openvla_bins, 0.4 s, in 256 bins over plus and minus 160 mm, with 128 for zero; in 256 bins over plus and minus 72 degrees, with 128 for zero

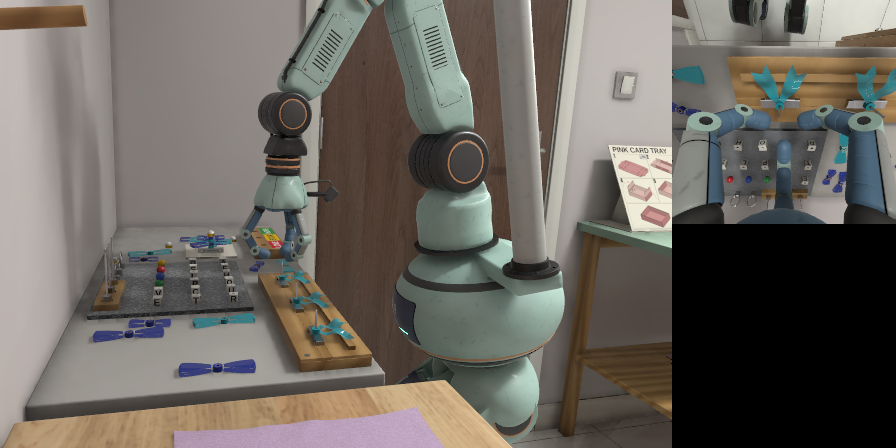R -100 60 968, -5 98 19, -24 17 -96, 33, tips 0 -25 133, 21 12 133, -22 12 133. Base. Camera 314, 4 -98 -19

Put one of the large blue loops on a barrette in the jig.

119 135 62 129 118 127 61 128 128 128 128 128 128 128 128 128 128 128 128
